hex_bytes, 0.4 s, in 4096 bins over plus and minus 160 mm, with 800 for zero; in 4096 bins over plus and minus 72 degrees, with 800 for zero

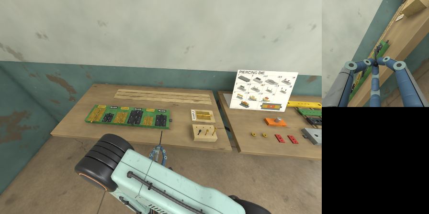R -11 622 282, 17 -2 99, 3 100 1, 7, tips 0 -11 146, 11 6 146, -9 5 146. Base. Head -12 46. Camera 1538, 0 72 70, 100 0 0

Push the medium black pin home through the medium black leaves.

78D9B97B37FA7AC828EAA800800800800800800800800800800800800800800
